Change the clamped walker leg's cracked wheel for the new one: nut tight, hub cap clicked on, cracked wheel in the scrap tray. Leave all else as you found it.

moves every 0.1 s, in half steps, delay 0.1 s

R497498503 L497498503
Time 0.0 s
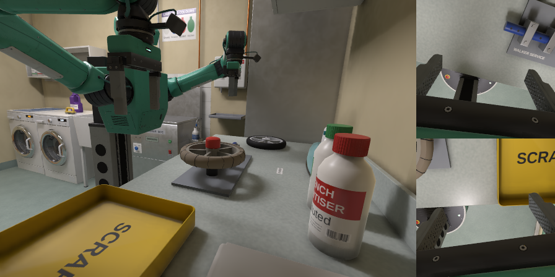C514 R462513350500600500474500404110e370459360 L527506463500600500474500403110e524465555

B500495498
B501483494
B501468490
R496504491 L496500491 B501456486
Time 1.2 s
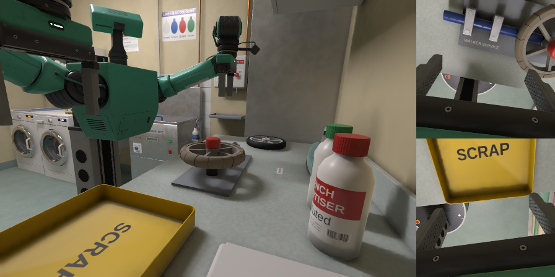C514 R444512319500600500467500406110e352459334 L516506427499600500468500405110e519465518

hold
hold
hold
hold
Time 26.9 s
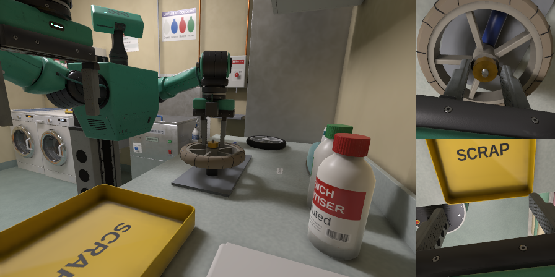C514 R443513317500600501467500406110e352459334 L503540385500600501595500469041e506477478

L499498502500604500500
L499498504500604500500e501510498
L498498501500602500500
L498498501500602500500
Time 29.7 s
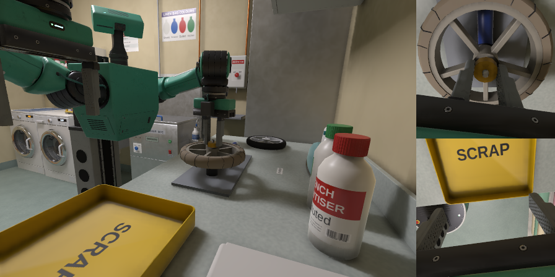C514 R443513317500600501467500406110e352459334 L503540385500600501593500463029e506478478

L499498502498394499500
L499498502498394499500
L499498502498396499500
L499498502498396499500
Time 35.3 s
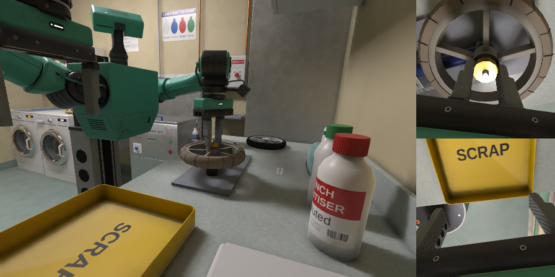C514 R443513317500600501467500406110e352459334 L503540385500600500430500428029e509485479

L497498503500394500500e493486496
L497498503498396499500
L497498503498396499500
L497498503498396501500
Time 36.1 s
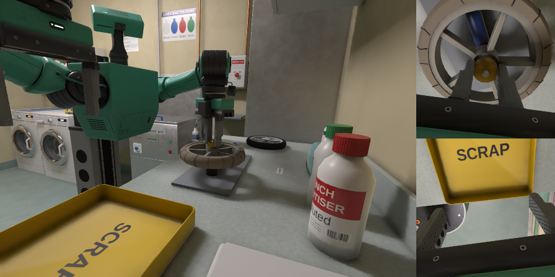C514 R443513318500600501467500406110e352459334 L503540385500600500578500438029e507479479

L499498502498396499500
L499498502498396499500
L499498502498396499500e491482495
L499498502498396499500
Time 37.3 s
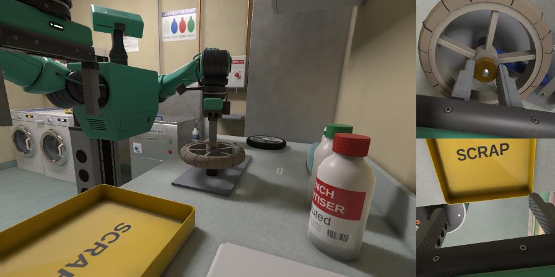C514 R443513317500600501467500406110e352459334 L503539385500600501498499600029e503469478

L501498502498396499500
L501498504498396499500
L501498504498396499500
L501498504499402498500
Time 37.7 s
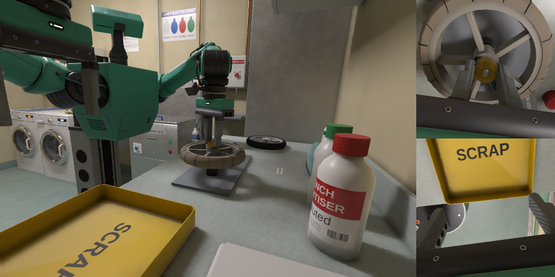C514 R443513317500600501467500406110e352459334 L503539385499600500422500562029e499463477

L501498504501438498500
hold
hold
hold
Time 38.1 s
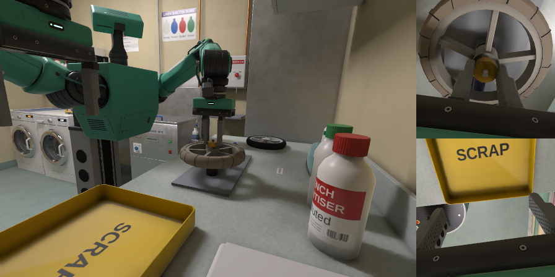C514 R443513317500600501467500406110e352459334 L503539385500600500408500539029e497461476

L501498504500502500512
L501498504500510500500
L499498504501546498500
L497498503501584498500
L498498501500600500500
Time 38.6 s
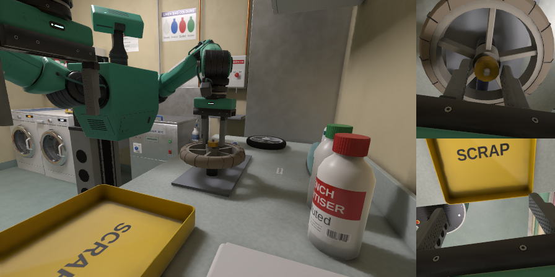C514 R443513318500600501467500406110e352459334 L503539385500600500414500552041e498462477

L499498502500604500500
L499498504500604500500
L497498503500602500500e507518498
L498498501498602499500
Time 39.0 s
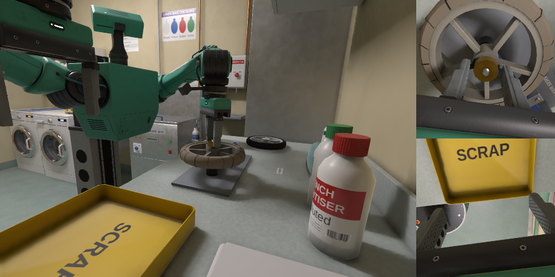C514 R443513317500600501467500406110e352459334 L503539385500600500484500599041e502468478

L497498503501604498500
L499498504501604498500
L499498502500602500500
L499498504500602500500
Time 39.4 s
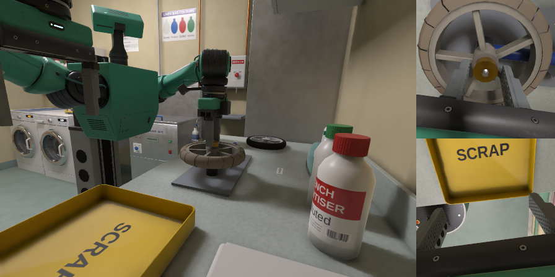C514 R443513317500600501467500406110e352459334 L503539385500600500558500581041e504472478

L499498504500602500500
L497498503500604500500
L498498501500604500500
L499498502501602498500
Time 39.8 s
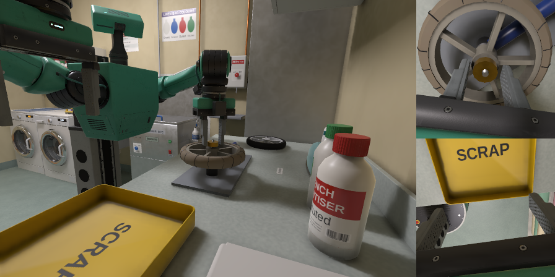C514 R443513317500600501467500406110e352459334 L503539385500600500599500517041e506476479

L499498504500602500500
L499498504500604500500
L499498502500604500500e499512496
L498498501500602500500
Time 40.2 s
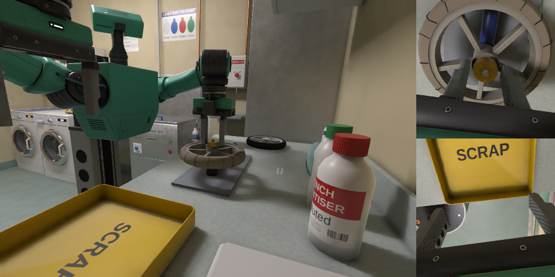C514 R443513317500600501467500406110e352459334 L503539385500600500582500443041e507479479

L498498501500602500500
L497498503500604500500
L499498504501604498500
L499498504501602498500
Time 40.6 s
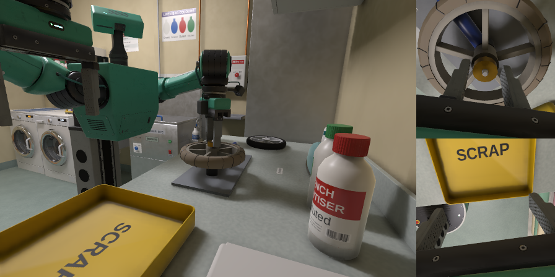C514 R443513317500600501467500406110e352459334 L503539385500600500519500402041e508482479

L499498502500602500500
L498498501500604500500
L497498503500604500500
L499498504501602498500
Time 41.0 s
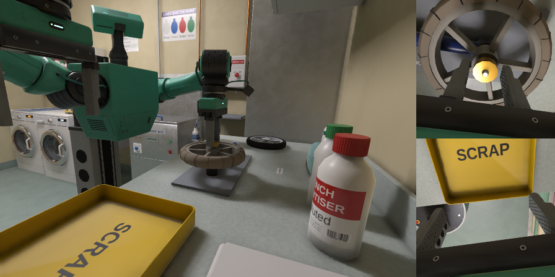C514 R443513317500600501467500406110e352459334 L503539385500600500444500417041e508485479

L499498504501596498500
L498498501500562500500
L499498502500524500460
L499498504500508500500
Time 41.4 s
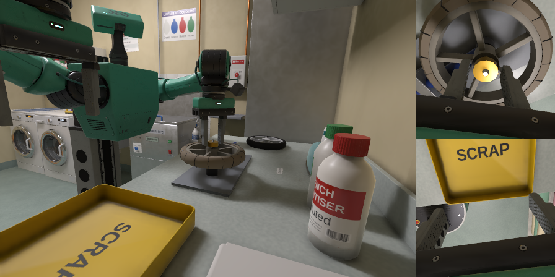C514 R443513317500600501467500406110e352459334 L503539385500600500409500459041e509486479

L499498504500498500500
L499498504500458500500e495488496
L499498504500418500500
L497498503500400500500
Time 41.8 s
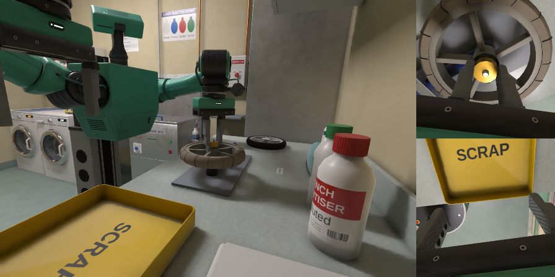C514 R443513317500600501467500406110e352459334 L503539385500600500418500443029e508484479

L497496503500396500500
L497496503498396499500
L497496503498396501500
L497496503498398501500
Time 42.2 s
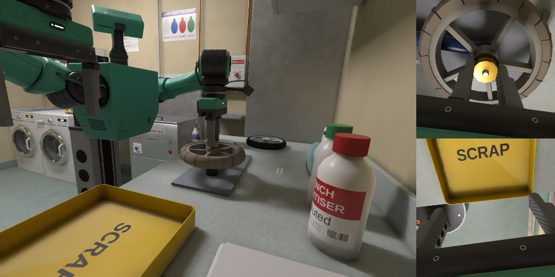C514 R443513317500600501467500406110e352459334 L503539385500600500482500402029e508482479

L497496503498398499500
L497496503498396499500
L498496501498396501500
L498496501498396499500
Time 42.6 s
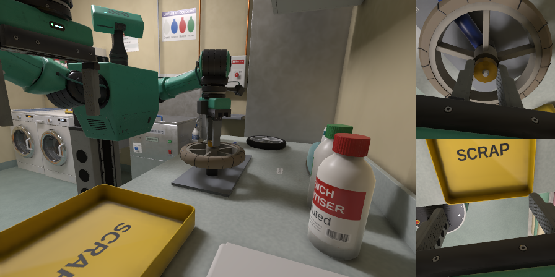C514 R443513317500600501467500406110e352459334 L503539385500600501556500417029e507480479

L498496501498396499500
L498496501498396499500
L498494501498396499500
L499494502498396499500
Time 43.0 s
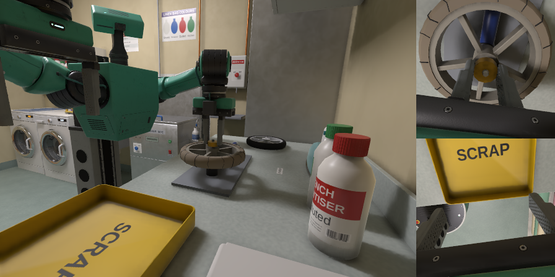C514 R443513318500600501467500406110e352459334 L503539385500600501596500471029e506478478

L499494502498398499500
L499494502498398499500
L499494502498396499500
L499494502498396499500e487478494
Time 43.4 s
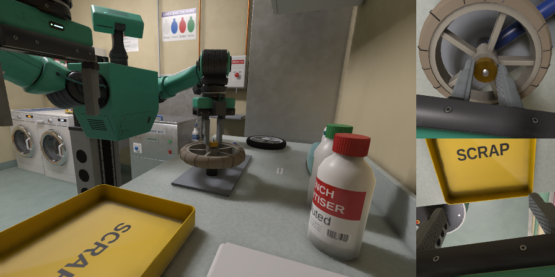C514 R443513317500600501467500406110e352459334 L503539385500600501589500547029e505475478

L499494502498396499500
L499494502498396499500
L501494502498396499500
L501494502499396498500
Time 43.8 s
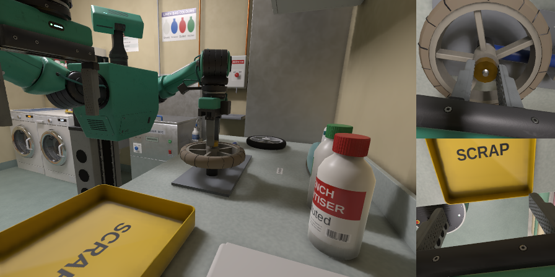C514 R443513317500600501467500406110e352459334 L503539385499600500520500598029e502469478

L501494502499396498500
L499494504498396499500
L501496504498404499500
L499498504500440500500
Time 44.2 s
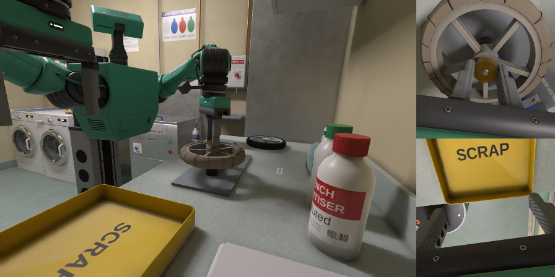C514 R443513317500600501467500406110e352459334 L503538385500600500446500584029e500464478

hold
hold
hold
L499492504
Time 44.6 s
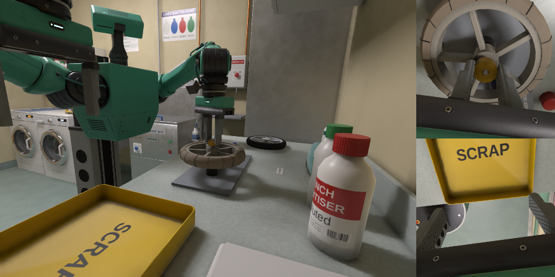C514 R443513317500600501467500406110e352459334 L503538385500600500432500573029e499463477

L499486504
L499480504
L499478504
L499474504
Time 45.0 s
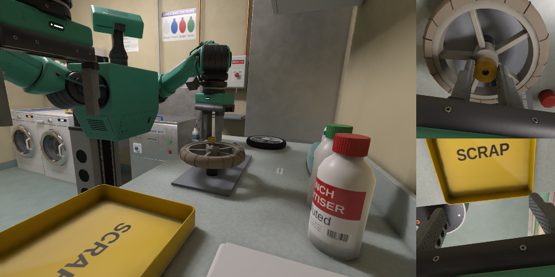C514 R443513317500600501467500406110e352459334 L503535385500600500432500574029e499462478

L499474504500506500500
L499482502500544500500
L499492502500582500500
L499498502500600500500
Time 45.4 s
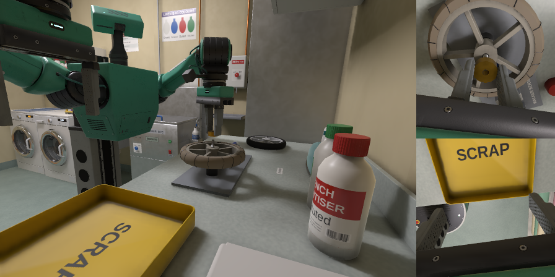C514 R443513317500600501467500406110e352459334 L503532385500600500459500591029e500463478

L499498504500604500500
L497498503501604498500
L497498503501604498500
L497498503500604500500e506518495
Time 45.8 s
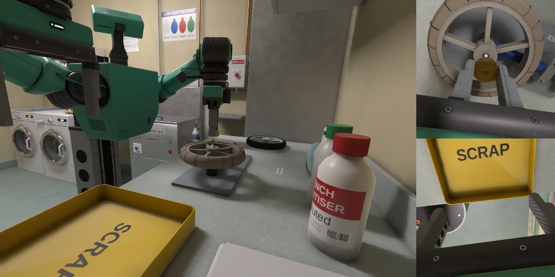C514 R443513317500600501467500406110e352459334 L503532385500600500535500594029e503468479

L498498501500604500500
L499498502500604500500
L499496504500602500500
L499498504500602500500
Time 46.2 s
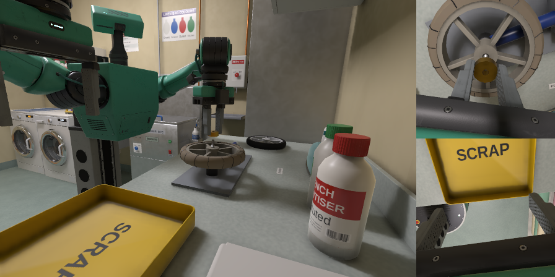C514 R443513317500600501467500406110e352459334 L503532385500600500591500542029e504471479

L499498504500604500500
L498498501500604500500
L498498501501604498500
L497496503501604498500
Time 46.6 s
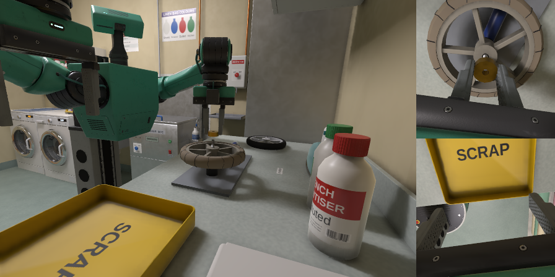C514 R443513317500600501467500406110e352459334 L503532385500600500597500475029e505474479

L499498504500604500500
L499498504500604500500e501510496
L499498504500604500500
L498496501500604500500
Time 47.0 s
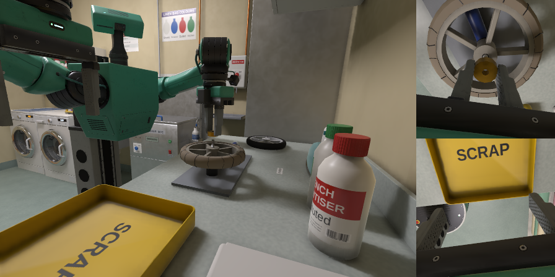C514 R443513317500600501467500406110e352459334 L503532385500600500551500414029e506477479

L496498505500600500500
L487498517500570500500
L478500533501540498500
L468500547501530498500
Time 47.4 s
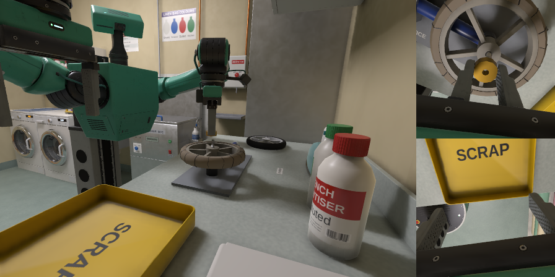C514 R443513317500600501467501406110e352459334 L501532388500600500489500401029e509479482

L460500557502532501500
L457500560501536502500
L455500562501536502500
L455500562500536500500
